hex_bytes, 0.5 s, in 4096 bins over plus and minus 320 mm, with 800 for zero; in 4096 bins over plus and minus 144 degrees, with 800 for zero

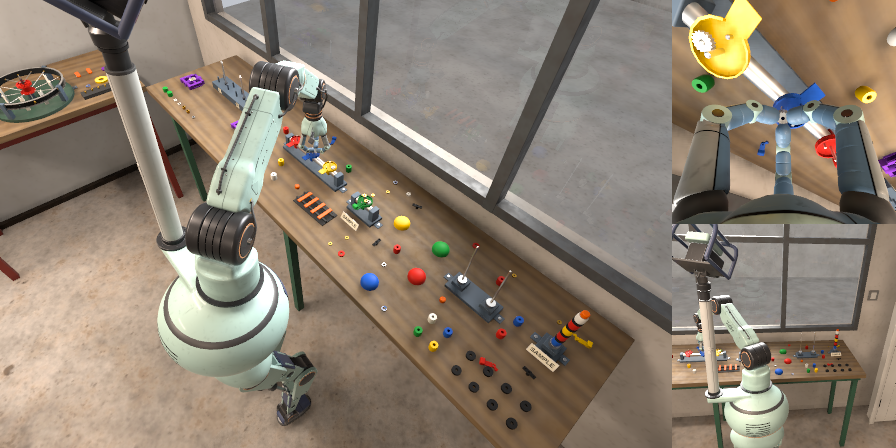R -73 939 1150, 0 100 1, -83 0 55, 11, tips 0 -14 133, 11 6 132, -12 6 132. Base. Camera 1021, 0 76 64, 100 0 0

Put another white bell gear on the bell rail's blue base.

801800862800800800FFF8008008007F87F57F9800800800800800800
